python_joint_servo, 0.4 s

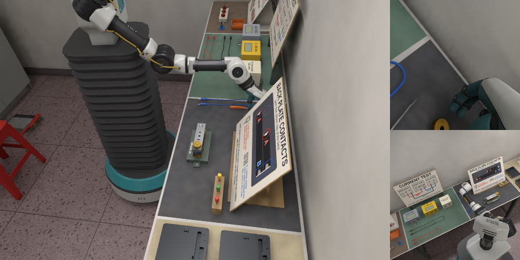R joints 41 2 48 -15 -53 4, 656 -299 40, -2 -24 -97, 100 -7 -1, 44, tips 15 18 124, 23 76 125, 6 77 125, -10 40 66, -21 39 59. Torso joints 394. Base. Camera 444 -1230 877, -5 70 -71, 100 2 -5
arm.servo_j([0.723, 0.028, 0.841, -0.265, -0.924, 0.062])
arm.gripper.move(0.044)
arm.move_thumb(0.015, 0.018, 0.124)
arm.move_index(0.023, 0.076, 0.125)
arm.move_middle(0.006, 0.077, 0.125)
arm.move_ring(-0.010, 0.040, 0.066)
arm.move_little(-0.021, 0.039, 0.059)
torso.move(0.394)
base.move(0.000, 0.000, 0.000)

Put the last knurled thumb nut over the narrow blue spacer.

arm.servo_j([0.719, 0.030, 0.824, -0.268, -0.896, 0.073])
arm.move_thumb(0.015, 0.017, 0.124)
arm.move_ring(-0.010, 0.040, 0.065)
arm.move_little(-0.022, 0.040, 0.059)
